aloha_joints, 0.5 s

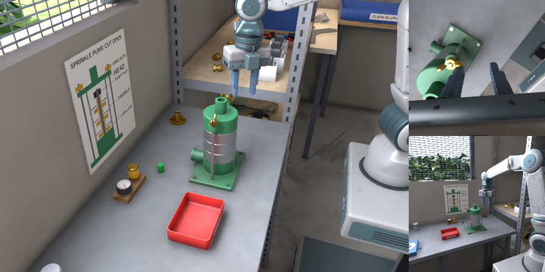R joints -23 9 -11 100 2 71 65, 487 102 215, 1 0 -100, -80 -60 -1, 40. Torso joints 441. Base. Camera 304 912 629, 28 -78 -56, -94 -34 1
[-0.403, 0.150, -0.193, 1.742, 0.033, 1.243, 1.127, 0.36, 0.441, 0.000, 0.000, 0.000]

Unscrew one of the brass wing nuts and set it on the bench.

[-0.397, 0.246, -0.212, 1.618, 0.050, 1.279, 1.229, 0.36, 0.441, 0.000, 0.000, -0.001]
